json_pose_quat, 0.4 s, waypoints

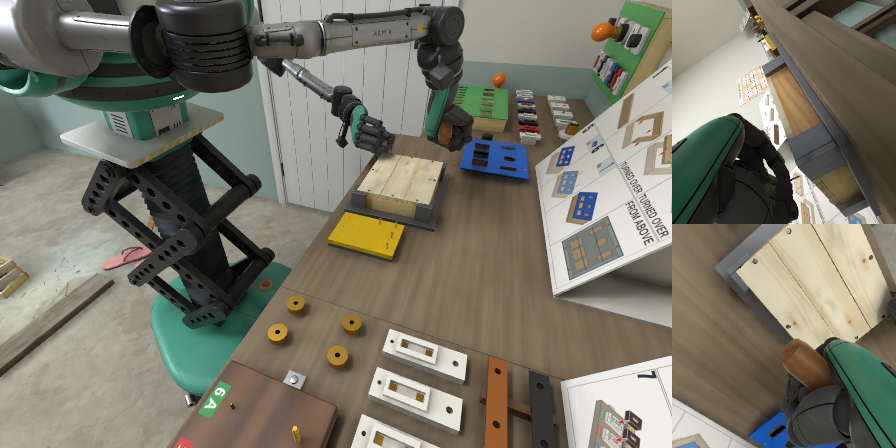R 663 129 921, 79 28 -55, -58 4 -81, 0, tips 19 64 98, 21 42 63, 6 40 64, -9 36 61, -18 29 54. L 502 182 868, 98 -10 -16, 10 99 -1, 0, tips 17 -39 106, 19 -51 108, 7 -43 70, -10 -41 63, -21 -40 57. Base. Camera 645 -493 1185, -31 72 -62, 92 38 -2
{"right": {"position": [0.663, 0.129, 0.921], "rotation": [0.416, -0.654, 0.591, -0.226], "gripper": 0.000, "thumb": [0.019, 0.064, 0.098], "index": [0.021, 0.042, 0.063], "middle": [0.006, 0.040, 0.064], "ring": [-0.009, 0.036, 0.061], "little": [-0.018, 0.029, 0.054]}, "left": {"position": [0.502, 0.182, 0.868], "rotation": [0.649, 0.035, 0.759, -0.038], "gripper": 0.000, "thumb": [0.017, -0.039, 0.106], "index": [0.019, -0.051, 0.108], "middle": [0.007, -0.043, 0.070], "ring": [-0.010, -0.041, 0.063], "little": [-0.021, -0.040, 0.057]}, "base": [0.000, 0.000, 0.000]}

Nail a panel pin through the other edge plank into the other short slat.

{"right": {"position": [0.662, 0.129, 0.922], "rotation": [0.420, -0.650, 0.596, -0.215], "thumb": [0.025, 0.080, 0.075], "index": [0.021, 0.040, 0.061], "middle": [0.006, 0.040, 0.062], "ring": [-0.010, 0.038, 0.055], "little": [-0.017, 0.031, 0.048]}, "left": {"position": [0.502, 0.181, 0.862], "rotation": [0.638, 0.021, 0.768, -0.055], "thumb": [0.017, -0.041, 0.105], "index": [0.019, -0.049, 0.107], "middle": [0.007, -0.043, 0.069], "ring": [-0.010, -0.041, 0.062], "little": [-0.021, -0.040, 0.056]}}
